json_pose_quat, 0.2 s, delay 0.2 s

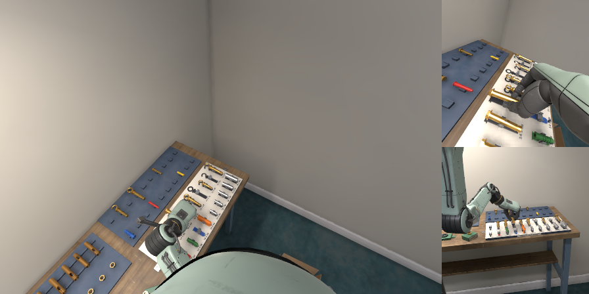R 397 283 60, 12 25 -96, 96 -29 4, 3, tips 19 40 148, 22 69 150, 9 54 76, -13 52 67. Base. Camera 105 22 910, 63 18 -76, 27 -96 0
{"arm": {"position": [0.397, 0.283, 0.060], "rotation": [0.066, -0.793, -0.593, -0.126], "gripper": 0.003, "thumb": [0.019, 0.040, 0.148], "index": [0.022, 0.069, 0.150], "middle": [0.009, 0.054, 0.076], "ring": [-0.013, 0.052, 0.067]}, "base": [0.000, 0.000, 0.000]}

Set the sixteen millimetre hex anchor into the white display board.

{"arm": {"position": [0.398, 0.282, 0.048], "rotation": [0.064, -0.803, -0.578, -0.126], "gripper": 0.000, "thumb": [0.022, 0.051, 0.145], "index": [0.024, 0.058, 0.146], "middle": [0.008, 0.055, 0.076], "ring": [-0.013, 0.051, 0.068]}}
